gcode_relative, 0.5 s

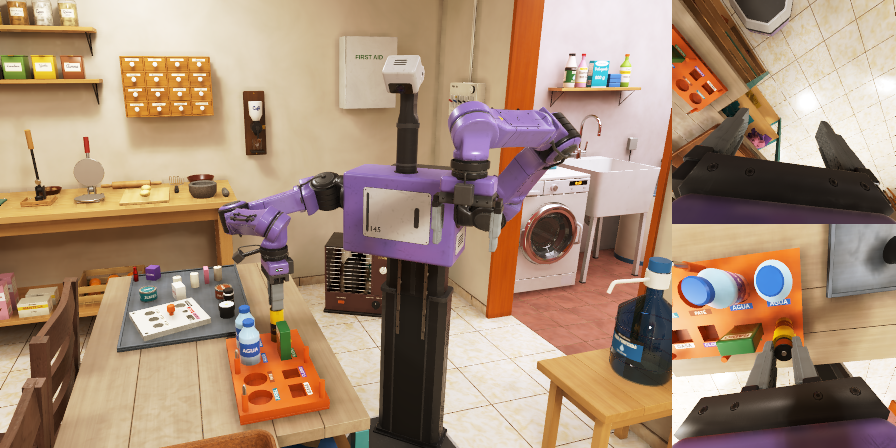R 442 -206 970, 0 0 -100, -68 -73 0, 24. L 520 273 1231, 0 0 -100, 0 100 0, 94. Base. Camera 1445 456 1534, -86 -42 -29, -44 90 0

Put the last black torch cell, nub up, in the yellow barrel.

T1 G91 G1 X0.8 Y0.1 Z-0.9 A0.0 B0.0 C0.0 S35.4
